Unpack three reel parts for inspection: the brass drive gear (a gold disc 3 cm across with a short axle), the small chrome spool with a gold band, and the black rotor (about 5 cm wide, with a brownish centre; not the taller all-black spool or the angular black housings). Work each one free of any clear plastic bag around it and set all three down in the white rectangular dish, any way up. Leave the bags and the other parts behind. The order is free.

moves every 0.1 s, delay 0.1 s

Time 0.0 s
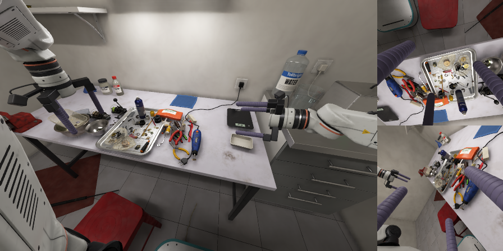C541 R549573348415525546550513586116e640533231 L407571336500600500403500523116e468490262

R499499499 L499500499
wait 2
L500502499499501500500
L500504499498503499500
L499505500497504499500
L499506500497504500500e491499505
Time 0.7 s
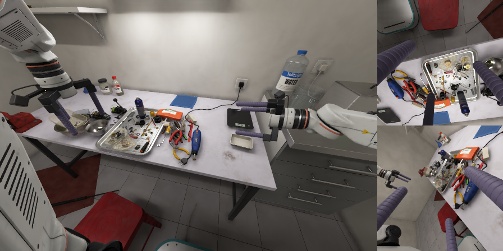C541 R549573348415525546550513586116e640533231 L407573336501600498403501526116e467490262

L500508499496505500500e490498505
L500509498496506499500e489499507
L500511499495507499500e488499509
L500512500494508499500e486500510
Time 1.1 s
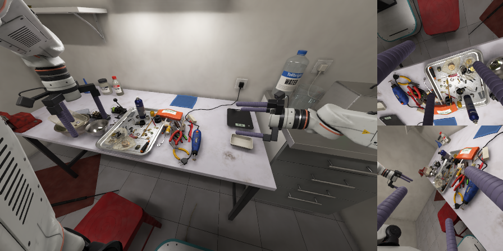C541 R549573348415525546550513586116e640533231 L407577337501600492406503533116e463490264

L500512500494509498500e485500511
L500513499494509498500e483500511
L501514499494510498500e482500511
L501515500494511498500e481501512
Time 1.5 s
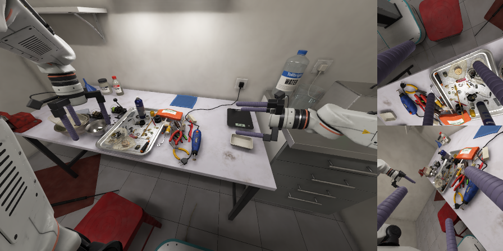C541 R549573348415525546550513586116e640533231 L407582337501598482411510545116e457489268

L501515501493512497500e479502513
L501516501493513497500e478503514
L501516501494514497500e478503514
L502515502494515497500e477504513
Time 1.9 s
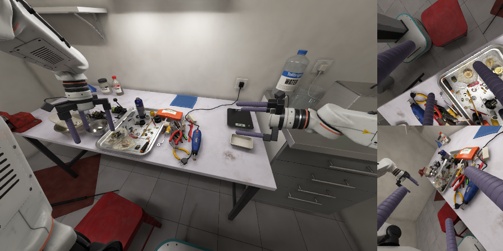C541 R549573348415525546550513586116e640533231 L408590337501596471422519560116e448490273

L502515502494515496500e475505514
L502516503494515496500e474506515
L502516505495516496500e474507514
L502515506496516496500e473509514
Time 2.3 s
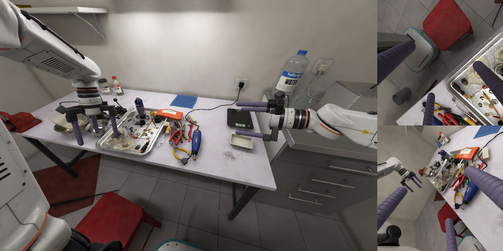C541 R549573348415525546550513586116e641533231 L409597339498593462439529574116e437492278

L502515506496516495500e473510513
L502514506497516495500e472511514
L502514508498516495500e472512513
L503513510498517494500e472514513
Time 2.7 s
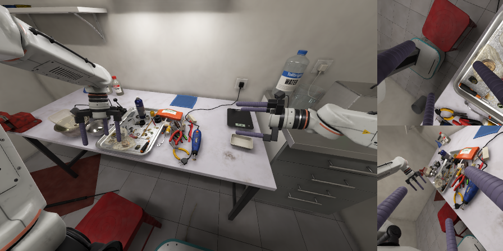C541 R549573348415525546550513586116e641533231 L410603342495591458462537585116e425496284

L503513510499516494500e472516512
L502512511500516494500e473516511
L502511512501516494500e473517510
L502510513501515495500e473518510
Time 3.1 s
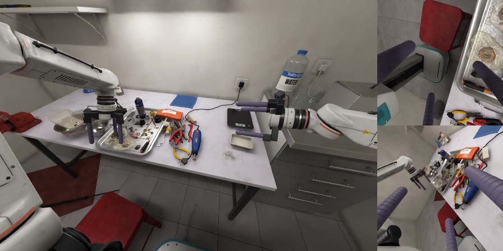C541 R549573348415525546550513586116e641533231 L412609347492590458488541590116e413502288

L502509514502514495500e473519509
L501508515503514494500e474519507
L500507515504513494500e475520506
L500506515504512495500e476521506
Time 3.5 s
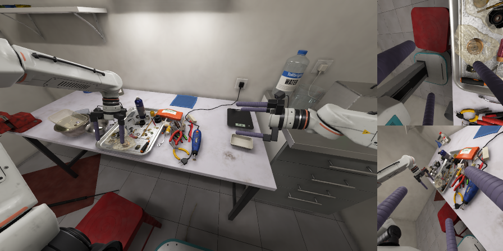C541 R549573348415525546550513586116e641533231 L412613354491592462511538592116e401510291

L499506515504512495500e477522505
L498505516505511495500e478522504
L497503516506510496500e479521503
L496502515506509496500e480521502
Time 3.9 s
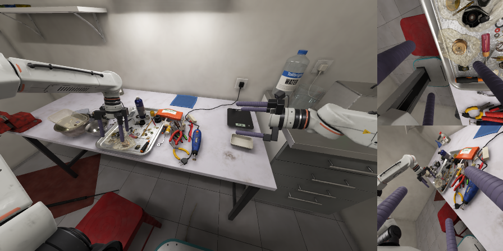C541 R549573348415525546550513586116e641533231 L412616362492595470530531590116e390519293

L496502515506508496500e481522502
L495501515506507496500e483521502
L493500514506507497500e484520501
L492499513506506498500e485520500
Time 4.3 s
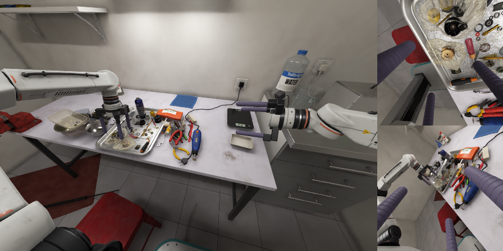C541 R549573348415525546550513586116e641533231 L410617369495598479542521588116e381528292

L492499512505505498500e486520500
L491499512505504498500e488518499
L490499511506504498500e489516498
L491498509505503498500e489516498
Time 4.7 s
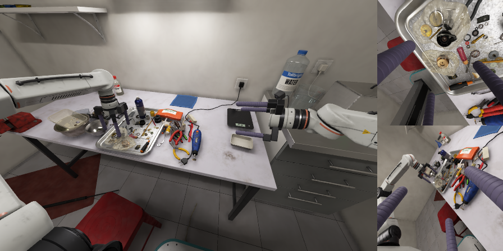C541 R549573348415525546550513586116e641533231 L406617374497599487549513586116e375536292

L491498508505503498500e491514498
L490499508505502499500e492513498
L490498507504502499500e493513499
L491498505503501500500e494511498
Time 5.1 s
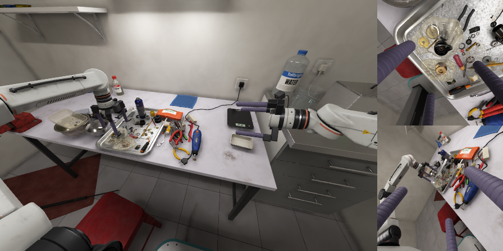C541 R549573348415525546550513586116e641533231 L401617379499600494553506585116e370543290

L493499504503501500500e496509499
L494498503503501500500e496508499
L494498503502501499500
L495498502502500500500
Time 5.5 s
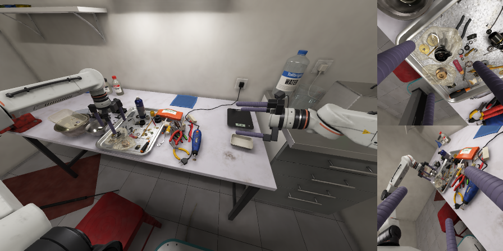C541 R549573348415525546550513586116e641533231 L398617381500600498555502584116e367548289

L497499501502500500500
L498498500
hold
hold
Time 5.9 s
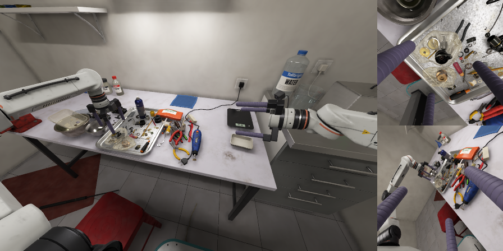C541 R549573348415525546550513586116e641533231 L396617382500600500555500584116e366549288

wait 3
L501498498
hold
L501498498
hold
hold
L499504499500500500460
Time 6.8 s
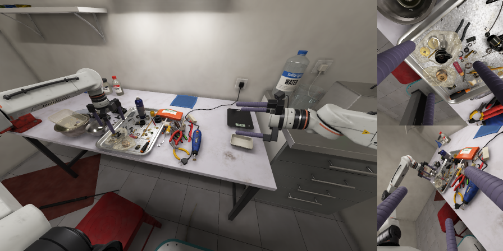C541 R549573348415525546550513586116e641533231 L397616381500600500555500584116e366549288

L497508499500500500460
L496510499500500500460
L497510498500500500460
L498511498500500500460
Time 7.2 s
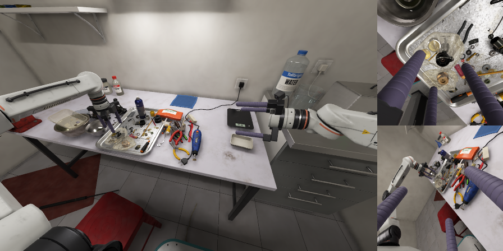C541 R549573348415525546550513586116e641533231 L395620381500600500555500584070e366551288

L498511499500500500460
L498511499500500500461
L498510499e499507502
L499510499
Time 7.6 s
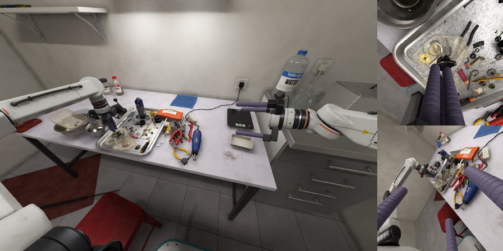C541 R549573348415525546550513586116e641533231 L394626381500600499555500584008e365553288

L499511499
L500510499
L500510499
L500510499
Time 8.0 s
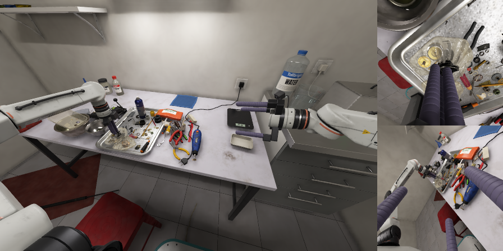C541 R549573348415525546550513586116e641533231 L394631381500600499555500584008e364555288

L500509499
L500505499
L500501499
hold
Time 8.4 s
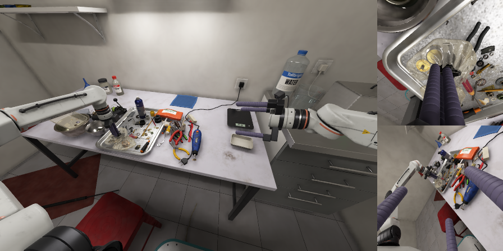C541 R549573348415525546550513586116e641533231 L394634381500600499555500584008e364556289

hold
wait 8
L504499498
L507500497
L506501497
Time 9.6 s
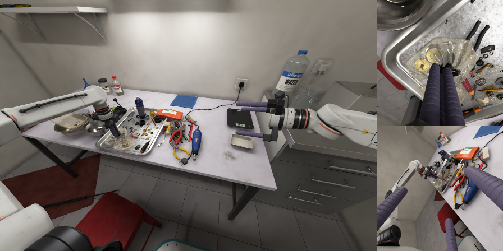C541 R549573348415525546550513586116e641533231 L395634381500600500555500584008e364556289

L504501498
L503501498
hold
hold
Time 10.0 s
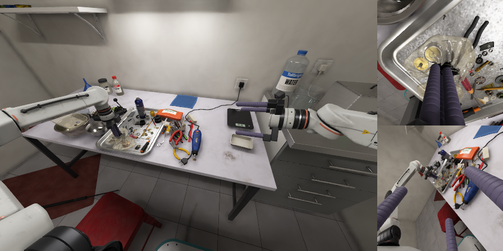C541 R549573348415525546550513586116e641533231 L396635381500600500555500584008e365556289

hold
hold
hold
hold
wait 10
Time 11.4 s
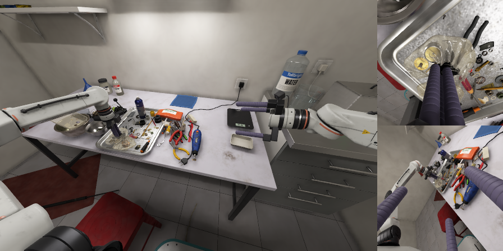C541 R549573348415525546550513586116e641533231 L396635381500600500555500584008e365556289

hold
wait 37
L501500500500494500510
L501499502500488500509
L501499503500487500500
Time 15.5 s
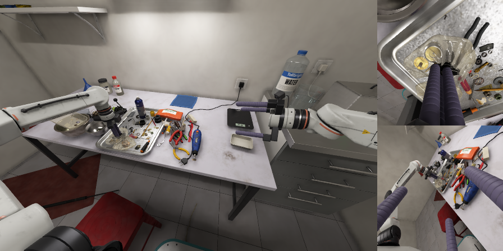C541 R549573348415525546550513586116e641533231 L396635381500600500550500587008e365555289

L501500502500489500500
L501501500500494500500
L501503499500498500500
L500504499
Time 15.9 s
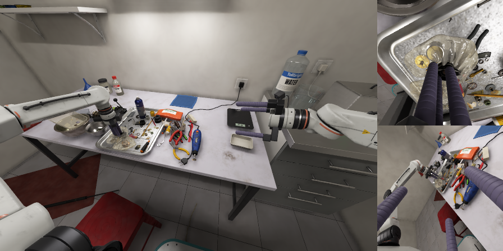C541 R549573348415525546550513586116e641533231 L397635382500600500538500592018e366553290

L500505499
hold
hold
hold
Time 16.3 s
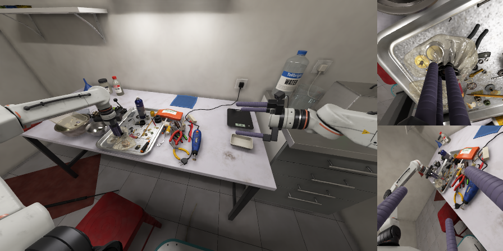C541 R549573348415525546550513586116e641533232 L397635383500600500538500593017e366553291

hold
hold
hold
hold
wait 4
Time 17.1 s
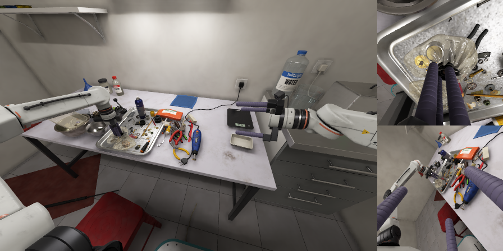C541 R549573348415525546550513586116e641533232 L397635383500600500538500593017e366553291

hold
hold
hold
hold
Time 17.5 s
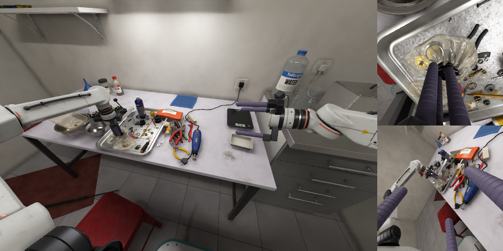C541 R549573348415525546550513586116e641533232 L397635383500600500538500593017e366553291

hold
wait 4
L499503498
L499501498
L500498499
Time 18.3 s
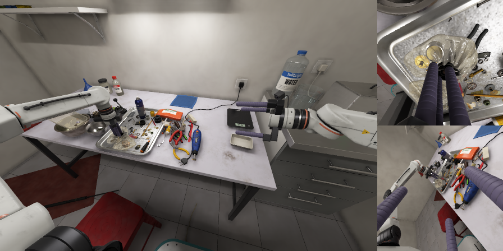C541 R549573348415525546550513586116e641533231 L397635383500600500538500593017e366553291

L500497499500501500500
L501496499500505500500
L502497499500510500500
L503498500500512500500e501503504
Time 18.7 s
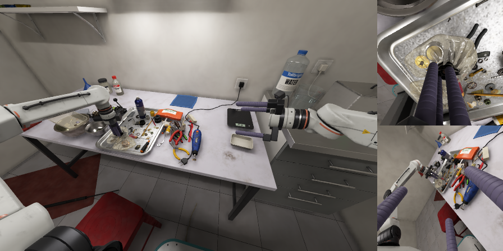C541 R549573348415525546550513586116e641533231 L397634382500600500541500591017e366553290

L503499501500512500500
L502499500500508500500
L501499499
hold
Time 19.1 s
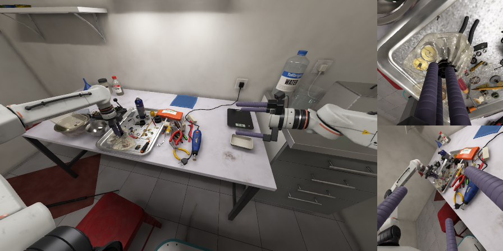C541 R549574348415525546550513586116e641533231 L398634383500600500555500584017e366554291

hold
hold
hold
hold
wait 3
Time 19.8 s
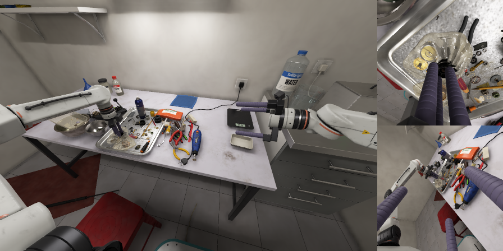C541 R549574348415525546550513586116e641533231 L398634383500600500555500584017e366554291

hold
hold
hold
hold
hold
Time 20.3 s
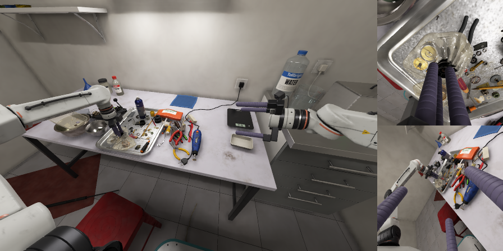C541 R549574348415525546550513586116e641533231 L398634383500600500555500584017e366554291

hold
hold
hold
hold
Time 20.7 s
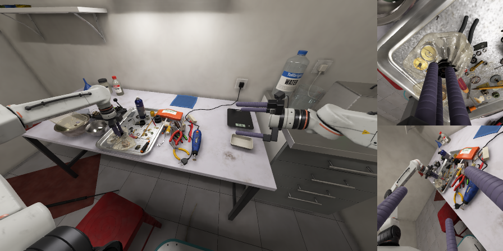C541 R549574348415525546550513586116e641533231 L398634383500600500555500584017e366554291

hold
hold
hold
hold
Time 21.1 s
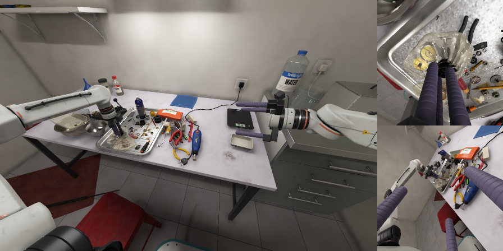C541 R549574348415525546550513586116e641533231 L398634383500600500555500584017e366554291

hold
hold
hold
hold
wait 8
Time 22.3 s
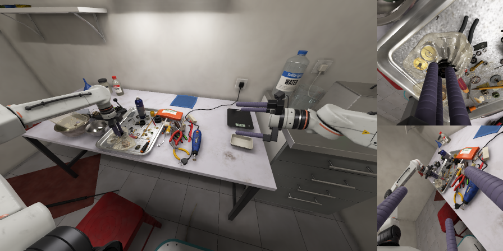C541 R549574348415525546550513586116e641533231 L398634383500600500555500584017e366554291

L500499500500497496500
L500500500500494493500
L500501500500493491500
L500500500501494491500
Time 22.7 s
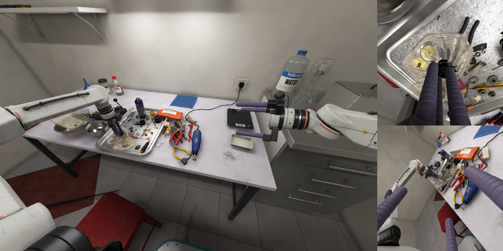C541 R549574348415525546550513586116e641533231 L398635383506600500551497586017e365556290

L500499500501496495500
hold
hold
hold
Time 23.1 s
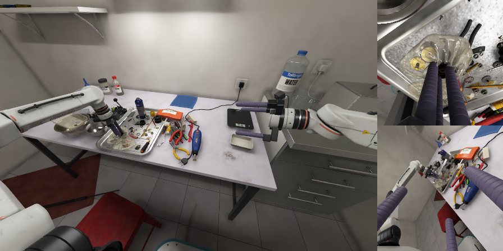C541 R549574348415525546550513586116e641533231 L398635384514599501545493589017e364558289

L500499498
L500499498500500500529
L500499499
L499499499
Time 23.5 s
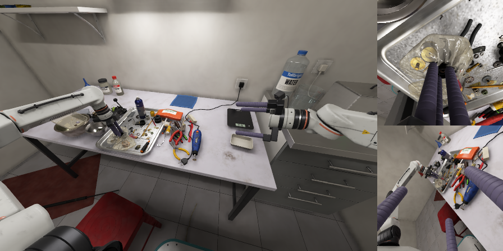C541 R549574348415525546550513586116e641533231 L398635383514599501545493589017e364558288

L497500499
L497500500
hold
hold
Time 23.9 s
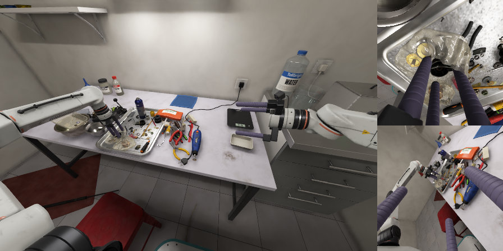C541 R549574348415525546550513586116e641533231 L397635384514599501545493589046e364558289

hold
L499501499500500502538
L499502499500500505500
L500502499500500506500
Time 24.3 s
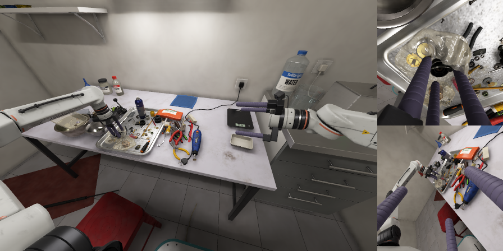C541 R549574348415525546550513586116e641533231 L396635384511599501545494589046e364558289

L500503499499500506500
L500504498499500506500
L499504498500500505500
L499502498500500503500
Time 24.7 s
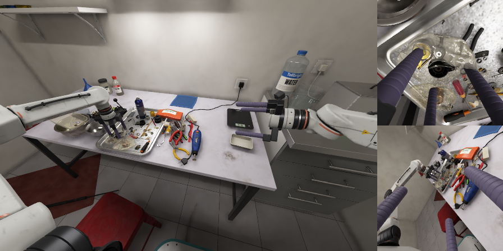C541 R549574348415525546550513586116e641533231 L396636384503600500546499589084e366555291

hold
hold
hold
hold
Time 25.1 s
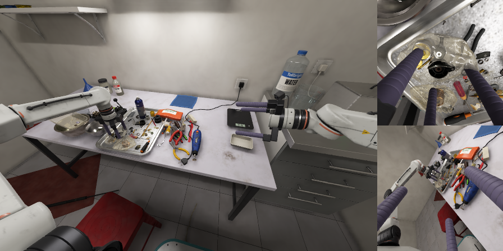C541 R549574348415525546550513586116e641533231 L396636384500600500546500589084e367554292

hold
hold
hold
hold
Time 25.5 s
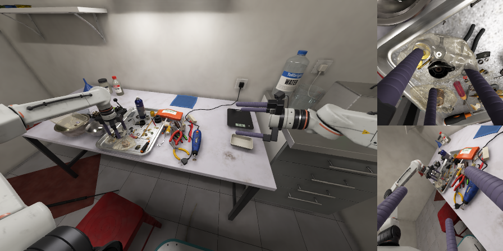C541 R549574348415525546550513586116e641533231 L396636384500600500546500589084e367554292

hold
hold
hold
hold
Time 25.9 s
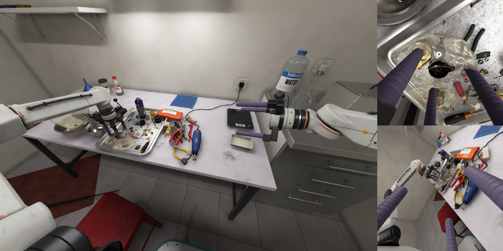C541 R549574348415525546550513586116e641533231 L396636384500600500546500589084e367554292

hold
hold
L500496499
L500491499
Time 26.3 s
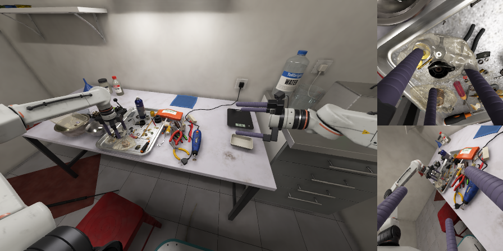C541 R549574348415525546550513586116e641533231 L396636384500600500546500589084e367554292

L500487499
L501487499
L501492499
hold
